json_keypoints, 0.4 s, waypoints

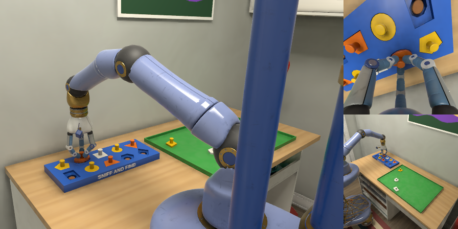R 671 78 55, 1 -1 -100, 85 53 0, 10, tips 0 -13 145, 11 6 146, -12 7 145. Base. Camera -253 523 553, 68 -66 -32, -68 -73 5
{"arm": {"points": [670.4, 79.1, 174.8, 658.2, 70.0, 54.8, 684.0, 86.0, 54.8], "thumb": [0.0, -12.9, 145.2], "index": [11.3, 6.4, 145.6], "middle": [-12.0, 6.7, 145.3]}, "base": [0.0, 0.0, 0.000]}

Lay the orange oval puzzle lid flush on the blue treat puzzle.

{"arm": {"points": [669.3, 79.2, 167.6, 661.7, 72.8, 47.6, 678.7, 83.3, 47.7], "thumb": [0.0, -6.9, 142.3], "index": [2.7, 1.4, 140.8], "middle": [-3.3, 2.2, 140.7]}, "base": [0.0, 0.4, 0.000]}
